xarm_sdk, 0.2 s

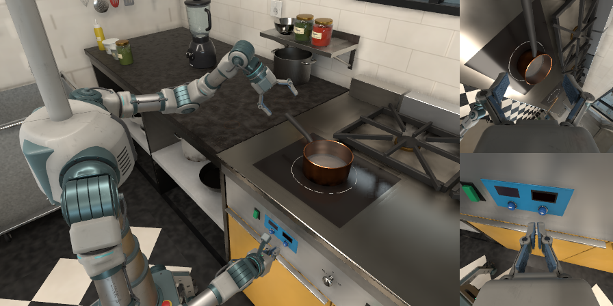R 497 -215 750, 77 44 -46, 50 -86 1, 4. L 642 39 1153, 57 -27 -78, 76 -20 62, 96. Base. Camera 147 -785 1654, 27 76 -59, 93 -37 -4
right.set_servo_cartesian([496.6, -215.0, 749.7, 179.0, -62.6, 31.0])
right.set_gripper_position(31)
left.set_servo_cartesian([642.0, 38.7, 1152.8, 141.6, 5.1, 71.3])
left.set_gripper_position(850)
base.move(0.0, 0.0, 0.0)

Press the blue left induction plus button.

right.set_servo_cartesian([467.1, -223.7, 755.5, 179.2, -62.7, 31.0])
right.set_gripper_position(339)
left.set_servo_cartesian([642.0, 38.5, 1152.8, 141.5, 5.1, 71.3])
base.move(-0.1, 0.0, 0.0)
